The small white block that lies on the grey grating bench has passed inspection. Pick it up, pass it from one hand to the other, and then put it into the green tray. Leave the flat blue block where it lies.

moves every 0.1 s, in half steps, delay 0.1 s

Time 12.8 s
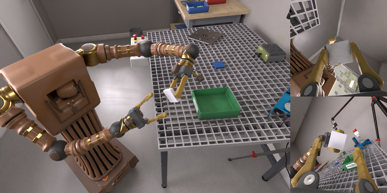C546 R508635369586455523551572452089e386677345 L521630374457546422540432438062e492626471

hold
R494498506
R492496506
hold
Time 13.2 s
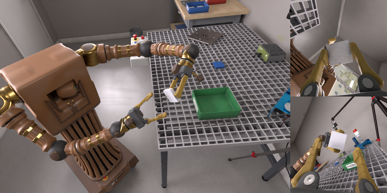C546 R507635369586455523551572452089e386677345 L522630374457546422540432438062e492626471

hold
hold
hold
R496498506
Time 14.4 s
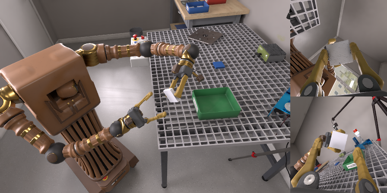C546 R507635369586454524551572453089e386674340 L522630374457546422540432438062e492626471

R496498504500500500500e517438453
R502492508e524440469
R513488511e531446486
R531478518e545444510
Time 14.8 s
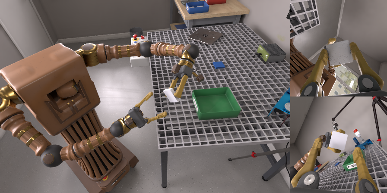C546 R508634369586454523551572453089e387668334 L521630374457546422540432438062e492626471

R543470522e555436523
R547466521502500502500e558430531 L496498502
R541470520
R527478515
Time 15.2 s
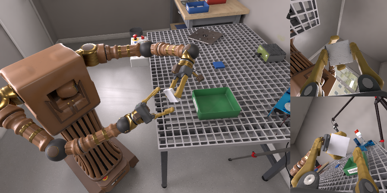C546 R516630372586454523552572454089e394660337 L522630374457546422540432438062e492626471

R513486511
R503494510
hold
hold
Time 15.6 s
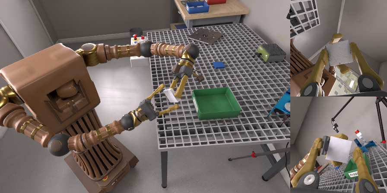C546 R520627373586454523551572454089e398655340 L522630374457546422540432438062e492626471

R492500504500500500460
R492500504500500500460
R492498504500500500460
R490498507500500500460
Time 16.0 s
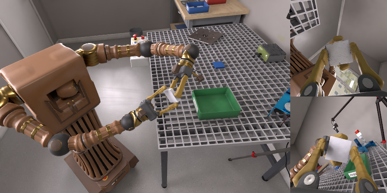C546 R520628373586454523551572454062e398655340 L521630374457546422540432438062e492626471

R490496507500500500490
R490496509500500500490
R490496507500500500490
hold
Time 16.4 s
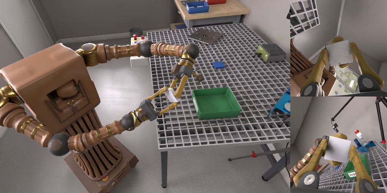C546 R520628373586454523551572453060e398655340 L521630374457545422540432438062e492626471

hold
hold
hold
L496500502500498500525
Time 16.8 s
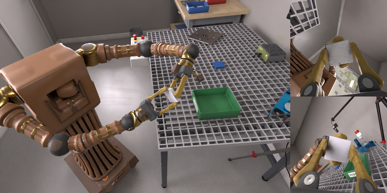C546 R520628373586454523551572453060e398655340 L521630374457545422540432438062e492626471

hold
L496498502500500500500
hold
hold
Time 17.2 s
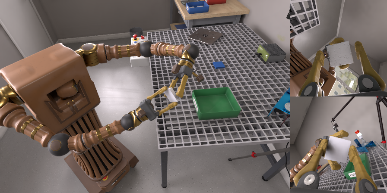C546 R520627373586454524552572453060e398655340 L522630374457546422540432438088e492626471

R492500506
L498496508
L505492518502500498500
R492500504498500504500 L516488535504498492500
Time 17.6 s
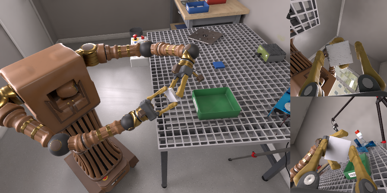C546 R520628373586454523552572453060e398655340 L522630374457546422540432438088e492626471

R492502504494500506500 L531484556509498485500
R490506503487500513500 L544486572515498479500
R490510503477500519500 L555490581520498471500
R488512503471498524500 L559502581524498467500
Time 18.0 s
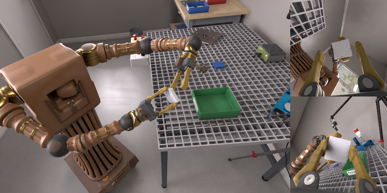C546 R520628372588459526548572450060e398655339 L528628384462554425534433434088e492622473

R486510505467498526500 L563510581526498465500
R484510507465498528500 L564518579526498465500
R484512507463498528500 L566526576528498462500
R484514505464500530500 L566532574528498462460
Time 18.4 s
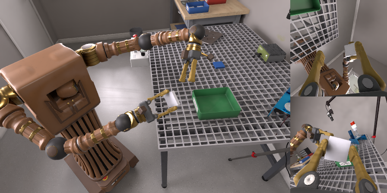C546 R521632370592479533538567436060e396657338 L540630397476571434521438425088e491616474

R486512501463500528500 L568536570528498462460
R488514497463500528500e511450473 L568542566526498463460
R490516495464500530500e513442475 L568548564526498461469
R490516495464500530500 L568554562528496460500
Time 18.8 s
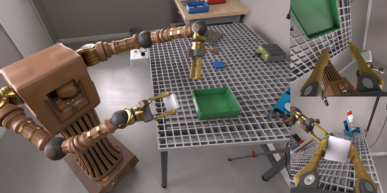C546 R520635369594503534526557422060e396656336 L553637409494584447509447415047e491613475

R490514495464500530500 L565556561528496460500
R490518493466500530500 L563560555526496463500
R491516490465500528500 L561566551526498463500
R491514490469500526500 L556568543526498465500
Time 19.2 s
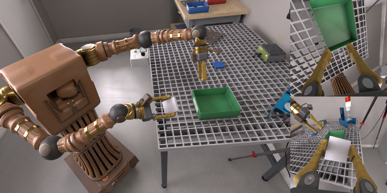C546 R520638367591526531517543411060e398646332 L566647419515591461501461408045e490615477

R492510494475498521500 L550570535524498467500
R492508496483500515500 L539562524519498473500
R492502498490500509500 L525552515511498481500
R494500502494500504500 L510532507505500490500
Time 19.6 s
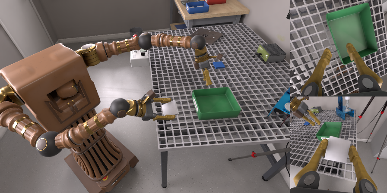C546 R519640365587541526513532406060e399638332 L576659425532591474496474403045e490618479

R494498502 L500516504502500494500
hold
hold
hold
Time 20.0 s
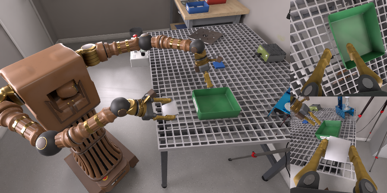C546 R519640365587543525513530406060e400636332 L577662425536590476495476403045e490620480

hold
L496508500
L498520500
L502542496
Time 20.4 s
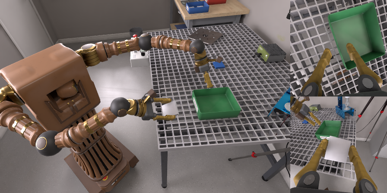C546 R519640364587543525513530406060e400636332 L577663425536590476495476403045e490620480

L506558496
L506562494
L504556496
L500538496
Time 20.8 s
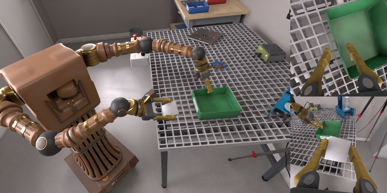C546 R519640364587543525513530406060e400636332 L579673424535590475495476403045e491623477

R492498504 L496522500
L494508502
hold
hold
